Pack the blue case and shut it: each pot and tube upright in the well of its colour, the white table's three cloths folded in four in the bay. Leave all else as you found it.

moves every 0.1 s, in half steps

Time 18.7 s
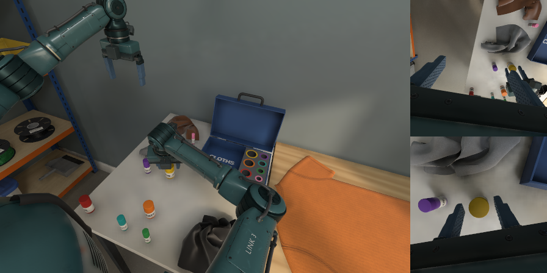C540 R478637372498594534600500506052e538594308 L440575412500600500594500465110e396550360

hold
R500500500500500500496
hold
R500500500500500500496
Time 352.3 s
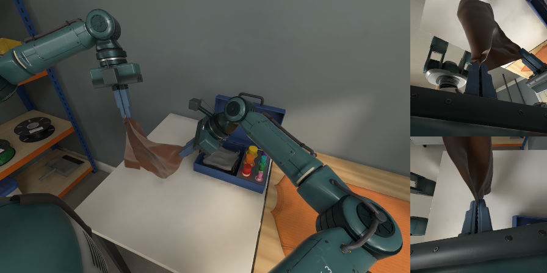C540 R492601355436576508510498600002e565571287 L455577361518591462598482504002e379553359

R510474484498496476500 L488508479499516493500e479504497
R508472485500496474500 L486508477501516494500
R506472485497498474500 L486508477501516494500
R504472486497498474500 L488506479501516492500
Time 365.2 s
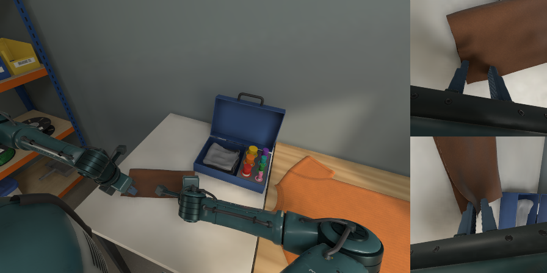C540 R497644354490570571501429571014e566583283 L445648353516594530588500452035e365584355

hold
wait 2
R500500497 L500498500
R501500494 L499492498
R499502490 L499484498
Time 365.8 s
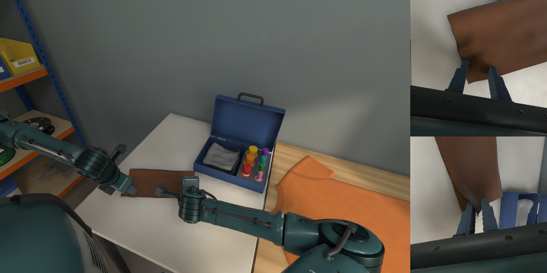C540 R497643353490570571501429570013e566583283 L445647352516594530588500452035e364584355

R498502486 L497478500
R500500482 L494474502
R501496479 L490470503500502500500
R501494479 L488468505500506500500
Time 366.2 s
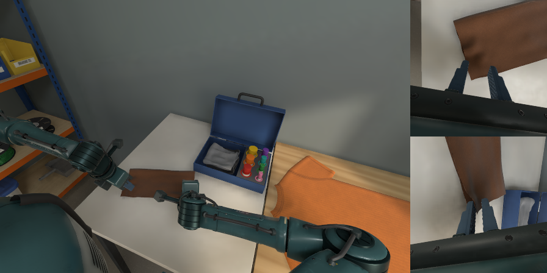C540 R497643349490570571501429570013e567584281 L443641353517594530587500451035e363581355

R497492481 L487470506498512501500
R498490486496504501500 L485474507497514503500
R498488491493506504500 L485474510497514503500
R497488497491508505500 L484474508497514503500
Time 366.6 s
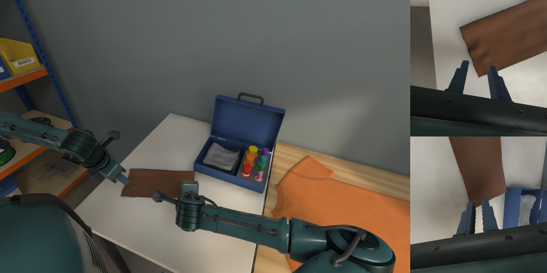C540 R496641346491572568504432573013e568583280 L440635355518595526582500443035e357577353

R497490497489512506500 L484472508497514503500
R497490497488514507500 L484474508497514503500
R499488498486512509500 L483474511500512503500
R497488500488512507500 L483474511500512503500
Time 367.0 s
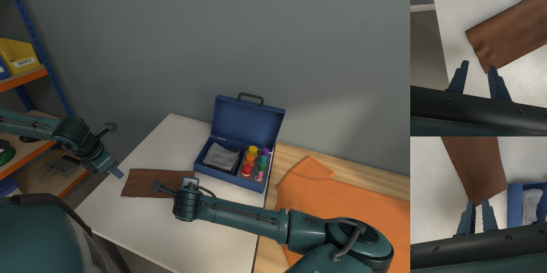C540 R496638346493578562515439578013e567581282 L437629357519595523576501435035e352574351

R497488500488514507500 L482474510497514503500
R497486500488514507500 L484474508497514503500
R496484501488512507500 L484474508498512501500
R496484501488512507500 L483472511498512501500
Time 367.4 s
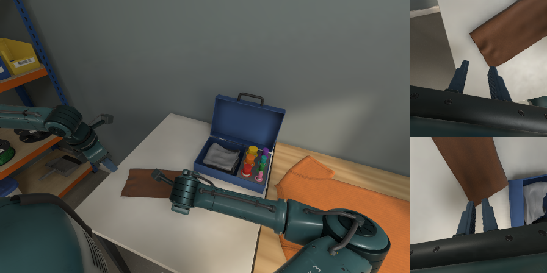C540 R495635346494583556526447581013e566579285 L433623359520596520569500428035e348571348

R497486500489512509500e493484511 L482474510497512503500e482482491
R497488500489512509500 L484476508497512503500
R497490500489510506500 L488480507498510501500
R497492500493506504500 L491488505498506501500
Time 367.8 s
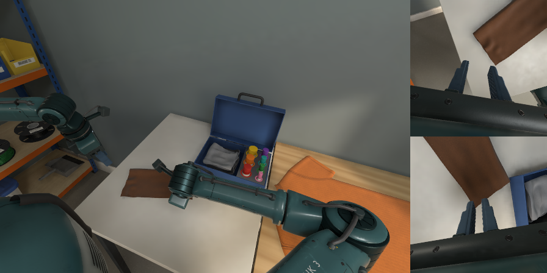C540 R494633346494586550535455582013e565576287 L430619360521596517563500422035e344568345

R498494501497504503500 L495492504498504501500
R500498500 L498496501
hold
hold
R498500501497502500540
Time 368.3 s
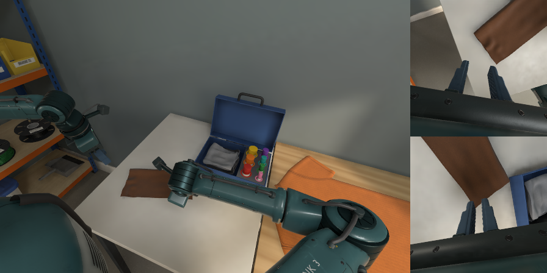C540 R494632346494587549537456582013e564576287 L429618361520597516562500421035e344568345

R497500503496506501540 L500500500
R494500505491512502540
R491502508490518503540
R486500509487522503500
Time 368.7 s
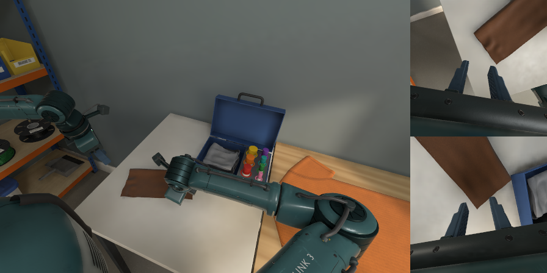C540 R493632347496589545542461582038e562576291 L429618361520597516562500421035e344568345

R485500510485524504500
R485500510484524506500
R484502508483524504500
R484502508483524504500
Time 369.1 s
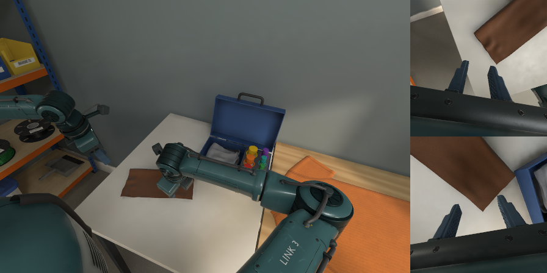C540 R490633349500594535558471576064e556576298 L429618361520597516562500421035e344568345

R483500511484526506500
R485500510485526504500
R484500508484524503500
R484500508483524504500
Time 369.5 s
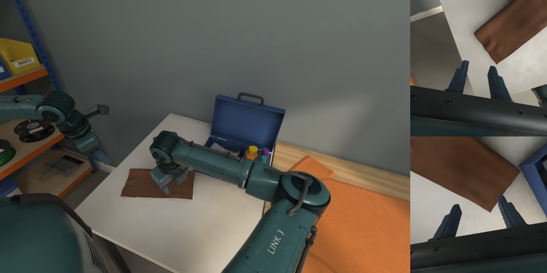C540 R486633351503598522573483566064e550577303 L429618361520597516562500421035e344568345

R484502508484526506500
R486502509485526504500
R484502508485524504500e474498519
R484502508484524506500
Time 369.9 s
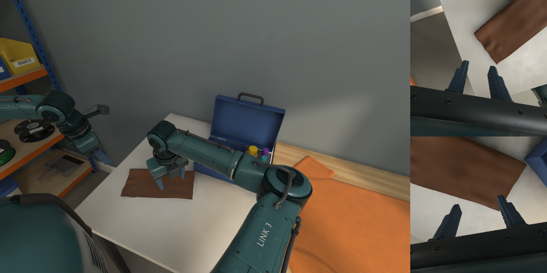C540 R483633353502600509585493552064e544577308 L429618361520597516562500421035e344567345

R484502508485524504500
R482506510490526503500
R477508514491528502500
R476510518496530501500
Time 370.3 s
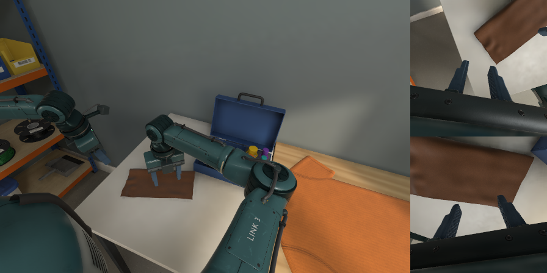C540 R479634355500600501593499537064e538579311 L429618361520597516562500421035e344567345

R475512520500530500500
R477514519503530500500
R477516516500530500500
R479516515500526500500
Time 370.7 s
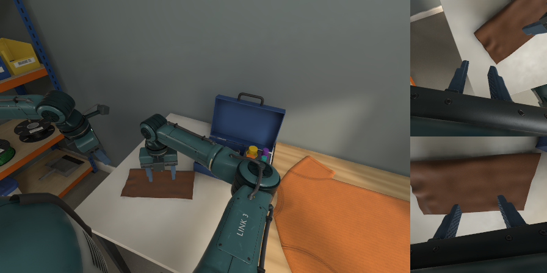C540 R474637359500600499599500512064e532581314 L429618361520597516562500421035e344567345

R482514513500522500500
R488508510501516502500
R492504506503510500500
R497502503
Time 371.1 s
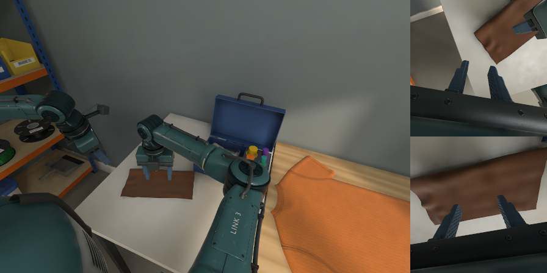C540 R471639362500600500600500500064e529582315 L429618361520597516562500421035e344567345

hold
hold
R500506500
R501514502
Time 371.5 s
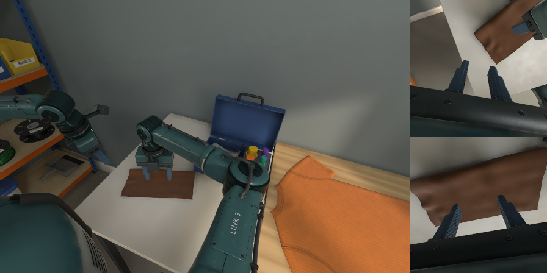C540 R471640362500600500600500499064e529583315 L429618361520597516562500421035e344567345

R501524502
R500528503498502501500
R500524503
R500516503500500500500
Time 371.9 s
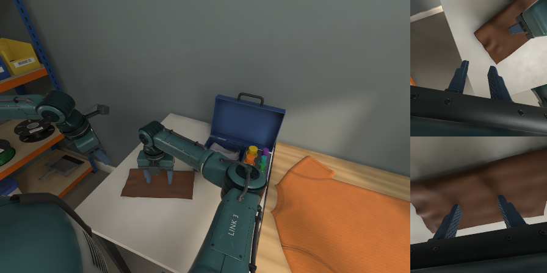C540 R471645362500600499600500499064e528585315 L429618361520597516562500421035e344567345

R500508500
hold
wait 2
R500502500
R500506500
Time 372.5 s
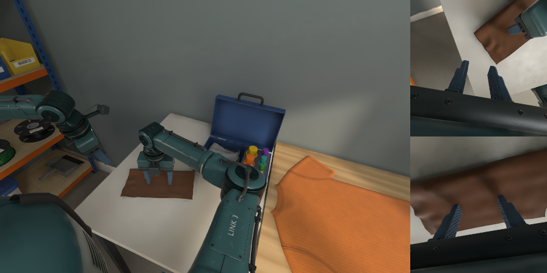C540 R471646362500600500600500499064e528586315 L429618361520597516562500421035e344567345

R500510500
R500510500
R500510500
R500510500
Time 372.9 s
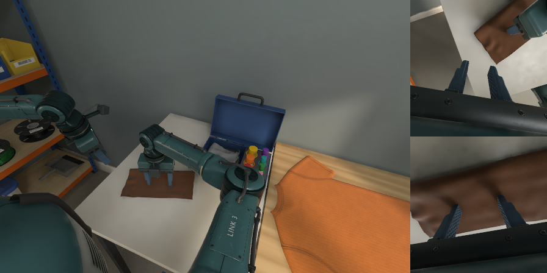C540 R471648362500600500600500499064e528587315 L429618361520597516562500421035e344567345

R500508500
hold
R500510500
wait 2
R500510500500500500490
R500508500500500500490
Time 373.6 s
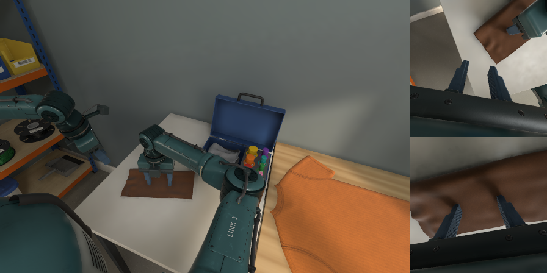C540 R471648362500600500600500499063e528587315 L429618361520597516562500421035e344567345

R500510500499500498490
R502510499499500498490
R503510500500500500490
R504510499500500500490
